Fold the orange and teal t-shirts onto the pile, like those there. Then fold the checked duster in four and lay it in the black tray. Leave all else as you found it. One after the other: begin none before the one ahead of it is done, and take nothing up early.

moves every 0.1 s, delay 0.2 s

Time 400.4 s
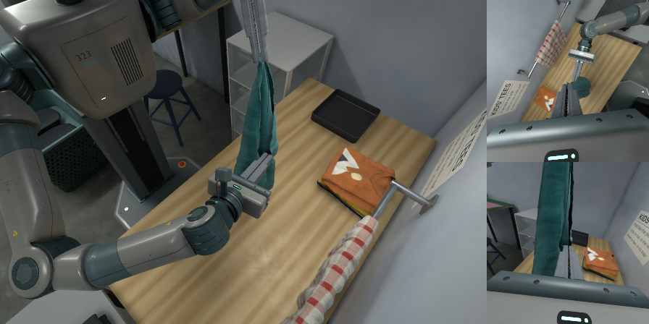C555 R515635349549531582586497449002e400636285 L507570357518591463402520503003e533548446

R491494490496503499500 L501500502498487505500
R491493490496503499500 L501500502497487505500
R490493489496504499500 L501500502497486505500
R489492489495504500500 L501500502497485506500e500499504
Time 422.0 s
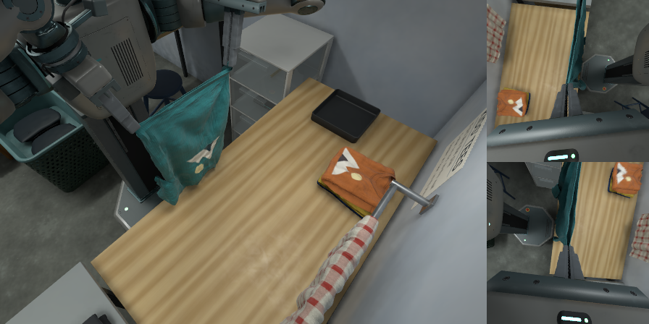C555 R443601343519598511573494432002e378562275 L491601397487596475410499543004e545586465

R518529483498501498500 L519528484499495499500e501521507
R521528481498501498500e500513497 L522528481498494499500e500523505
R523529479498500498500e503524495 L525529479498494499500e499524503
R525530477497500497500 L526530477498494499500
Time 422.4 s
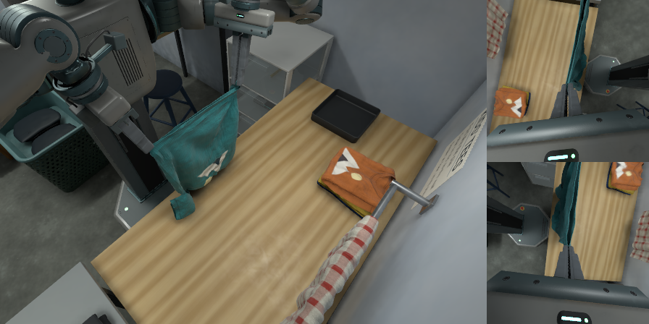C555 R448612339520597510573491432002e379569273 L496612392488596474408499538004e546594467

R526532476497501497500 L527531477498494498500
R527532476497501497500 L527532477498493498500
R526533476497501497500 L527533477498493498500
R526534476497501497500 L527534477498493499500
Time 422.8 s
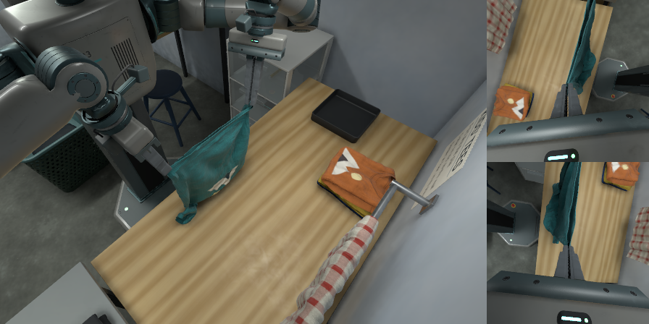C555 R457623331523597507572488432002e380577271 L505623384491595471405500532004e546602467

R527535475497501497500 L527535476498493499500
R528535475497501497500 L528535475497492499500
R528536475497501497500 L528535475497492498500
R528535475497501496500 L529535475497492498500
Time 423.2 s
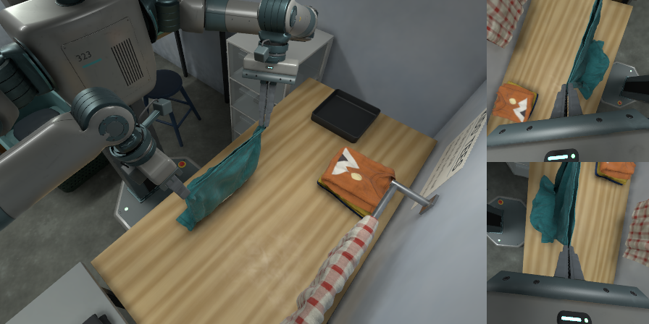C555 R466635322526597504571484431002e382586271 L514635376494595469403502524004e545610467

R528535475497501496500e506521500 L529535475497493498500
R528535475497501496500 L529535475498493499500
R528535475497501497500 L529534475497493499500
R528534475497501497500 L528534475497493499500e498508494
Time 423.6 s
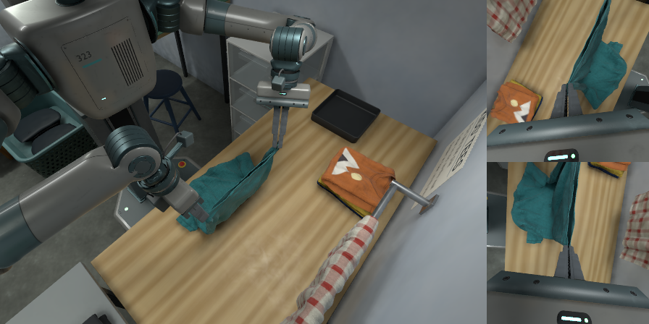C555 R476648313529596501570480431002e384594271 L524648367498594466401503515004e543618466

R527534475498501497500 L528534476497493499500e500500496
R527532476498501496500 L528532477497493499500e501496494
R526531476497501496500 L527530477497493499500e501496492
R525530477 L526529477497493499500e500499488
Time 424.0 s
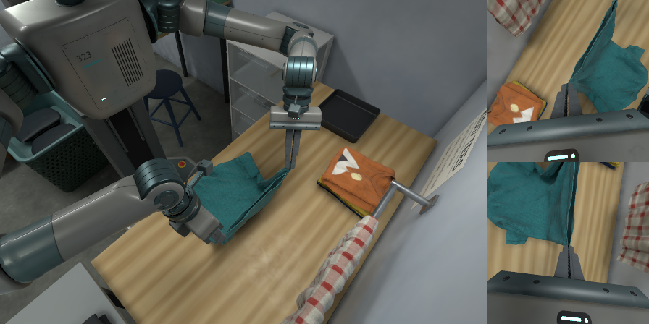C555 R486660305532595498569476431002e387601272 L534660358501593463400504507004e543622464

R525529478497500497500 L526528478497493499500e500499486
R524528479498501497500 L524527479498494499500e499502485
R523527479497501497500 L523526480498494499500e499502484
R521525481 L522525481498494499500e499501484
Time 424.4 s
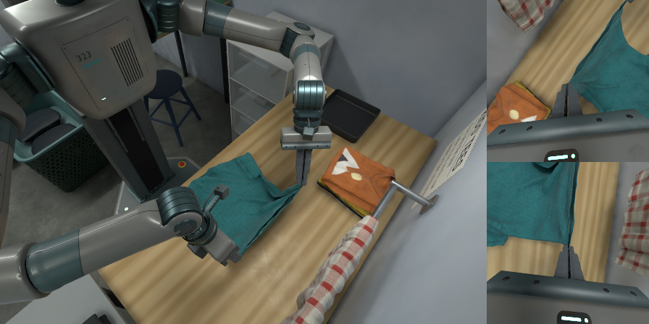C555 R495672296534594496567472432002e391608273 L543672350504592461400504499004e543621461

R520524481498501497500 L521524481497494500500e498503484
R519522482498501497500 L520523482497495500500e498502483
R519522483497501497500 L519522484498495499500e498502482
R518521484497501497500 L518521485498496499500e498502482
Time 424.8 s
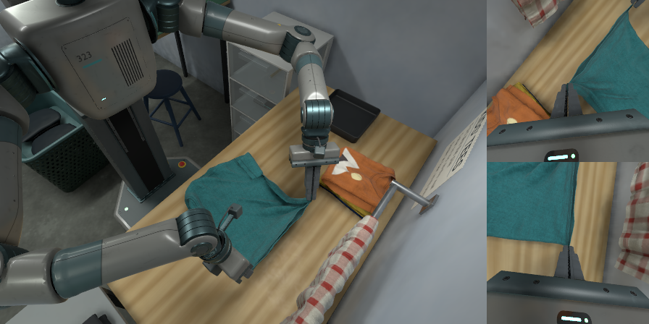C555 R503681289537593493566469432002e395613276 L551681343507591459400504492004e542622456

R517520485496501496500 L517519485498496499500e497504483
R515519486496501496500 L517518486497496499500e497505484
R514518486496501496500 L515518487497496499500e497504484
R514518487497501496500 L514517488497496499500e497504484
